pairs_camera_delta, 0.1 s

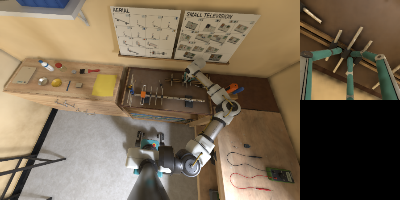R 367 -201 1031, 2 23 97, -99 -10 4, 20, tips 0 -31 199, 8 4 200, -7 5 200. Base. Camera 933, -1 -36 -93

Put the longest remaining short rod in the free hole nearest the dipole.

position x=+1 y=-1 z=+2 rotation rx=+0.2 ry=+0.1 rz=+0.0 grip=-1 thumb thumb_x=+0 thumb_y=+0 thumb_z=+0 index index_x=+0 index_y=+0 index_z=+0 middle middle_x=+0 middle_y=+0 middle_z=-1
